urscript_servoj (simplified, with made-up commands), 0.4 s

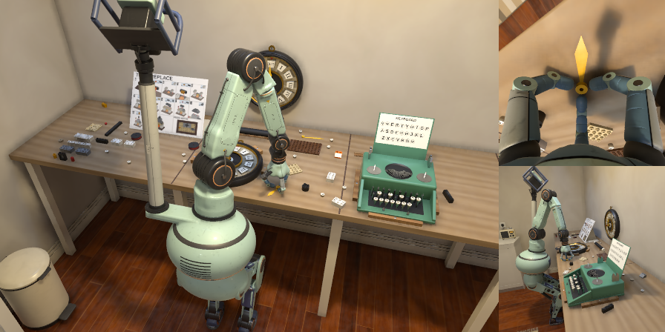R joints 38 14 143 25 15 -94, 203 -187 781, 1 -1 -100, 85 53 0, 26, tips 0 -22 132, 18 10 131, -18 10 132. Torso joints 182. Base. Camera -1045 -431 1858, 77 23 -60, 27 -96 -2
servoj([0.6652, 0.2475, 2.4962, 0.4387, 0.2589, -1.6381])
rq_move(208)
set_thumb([0.000, -0.022, 0.132])
set_index([0.018, 0.010, 0.131])
set_middle([-0.018, 0.010, 0.132])
set_torso([0.182])
set_base([0.000, 0.000, 0.0000])

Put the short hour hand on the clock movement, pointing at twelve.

servoj([0.6646, 0.2604, 2.4968, 0.4648, 0.2448, -1.6645])
rq_move(216)
set_thumb([0.000, -0.017, 0.133])
set_index([0.014, 0.008, 0.132])
set_middle([-0.014, 0.008, 0.133])
